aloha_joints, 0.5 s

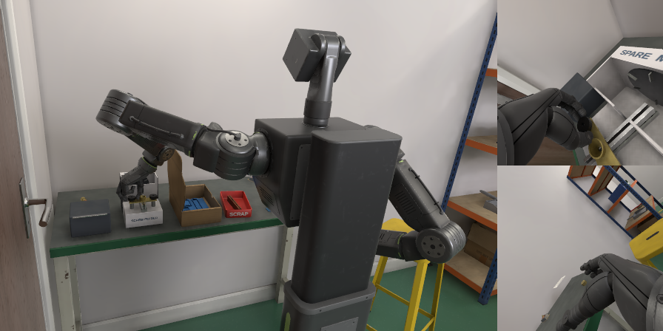R joints -56 16 -7 128 64 43 35, 289 -262 89, 96 28 5, 28 -96 4, 81, tips 13 -10 103, 18 89 104, 3 90 105, -11 90 102, -24 88 86. L joints 114 52 -143 104 69 -81 139, 484 400 100, 0 1 -100, -8 -100 -1, 26, tips 13 -20 104, 20 -59 105, 5 -58 105, -8 -34 55, -18 -33 50. Torso joints 718. Base. Camera -691 529 653, 85 -40 -34, -40 -91 8
[1.997, 0.912, -2.497, 1.812, 1.200, -1.409, 2.425, 0.33, 0.013, -0.020, 0.104, 0.020, -0.059, 0.105, 0.005, -0.058, 0.105, -0.008, -0.034, 0.055, -0.018, -0.033, 0.050, -0.984, 0.272, -0.123, 2.232, 1.109, 0.755, 0.606, 1.00, 0.013, -0.010, 0.103, 0.018, 0.089, 0.104, 0.003, 0.090, 0.105, -0.011, 0.090, 0.102, -0.024, 0.088, 0.086, 0.718, 0.000, 0.000, 0.000]

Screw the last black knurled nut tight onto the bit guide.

[2.061, 1.066, -2.542, 1.954, 0.930, -1.235, 2.089, 0.05, 0.014, -0.036, 0.100, 0.019, -0.050, 0.103, 0.005, -0.050, 0.102, -0.008, -0.034, 0.052, -0.018, -0.033, 0.048, -0.984, 0.272, -0.124, 2.232, 1.107, 0.756, 0.606, 1.00, 0.013, -0.010, 0.103, 0.018, 0.089, 0.104, 0.003, 0.090, 0.105, -0.011, 0.090, 0.102, -0.024, 0.088, 0.086, 0.719, 0.000, 0.000, 0.001]
